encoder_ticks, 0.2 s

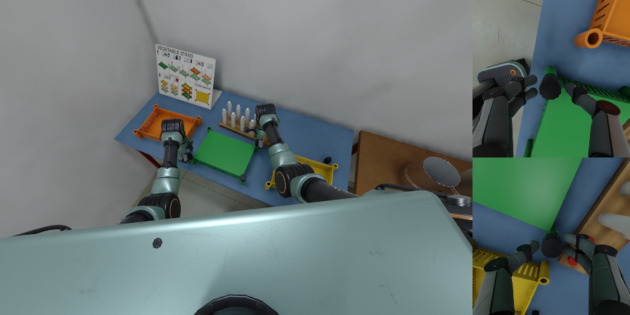R joints 28 -7 59 -6 -88 6, 562 -177 92, -1 0 -100, 100 -5 -1, 37, tips 0 -27 145, 12 27 147, -12 27 147. L joints 19 -5 73 -5 -92 165, 524 197 93, 0 0 -100, 96 -29 0, 43, tips 0 31 145, 12 -30 146, -12 -30 147. Torso joints 826. Base. Camera 117 -7 827, 45 -5 -89, -11 -99 0
2369,1969,2724,1976,1046,2121,37,0,-27,145,12,27,147,-12,27,147,2269,1988,2880,1991,999,3923,43,0,31,145,12,-30,146,-12,-30,147,826,0,0,2048

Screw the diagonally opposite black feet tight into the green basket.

2368,1969,2730,1975,1042,1898,38,0,-28,145,12,27,146,-12,28,147,2269,1988,2880,1991,999,3923,44,0,31,145,12,-30,146,-12,-30,147,826,0,0,2048
